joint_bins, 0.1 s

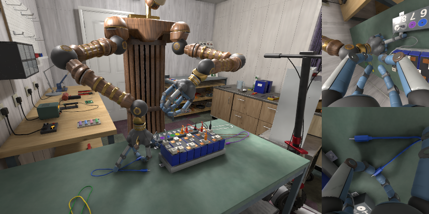R joints 43 84 -123 102 75 -59 -139, 617 -220 0, 0 0 -100, -91 -41 0, 10, tips 0 -15 163, 146 0 157, 0 15 163, -142 0 161. L joints 40 78 -95 109 99 -49 12, 621 -79 263, -4 -70 -71, -68 54 -50, 30, tips 0 25 179, 25 0 179, 0 -24 179, -25 0 179. Torso joints 440. Base. Camera 1296 -360 529, -89 33 -33, 34 94 1

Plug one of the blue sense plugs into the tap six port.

128 128 128 128 128 128 128 0 128 128 128 127 128 129 128 128 127 128 128 128 128 128 128 128 128 128 128 39 128 128 128 128 128 128 128 128 128 128 128 128 128 128 128 128
